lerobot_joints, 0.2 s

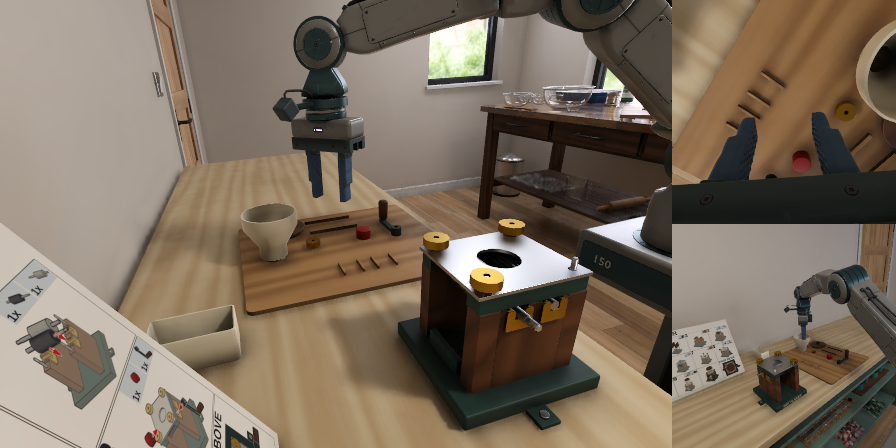R joints 8 45 -18 61 13 76 115, 667 -194 154, 0 0 -100, 64 -77 0, 45. Torso joints 491. Base. Camera 824 374 342, -25 -89 -39, -95 30 -6
{"j1.pos": 8.4, "j2.pos": 44.7, "j3.pos": -18.5, "j4.pos": 61.1, "j5.pos": 13.3, "j6.pos": 76.2, "j7.pos": 115.0, "grip.pos": 41, "t1.pos": 491.2, "forward.pos": 0.0, "left.pos": 0.0, "turn_left.pos": 0.0}

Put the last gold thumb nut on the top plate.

{"j1.pos": 13.7, "j2.pos": 52.0, "j3.pos": -20.5, "j4.pos": 51.4, "j5.pos": 16.4, "j6.pos": 79.0, "j7.pos": 122.1, "grip.pos": 41, "t1.pos": 491.1, "forward.pos": 0.0, "left.pos": 0.0, "turn_left.pos": 0.0}
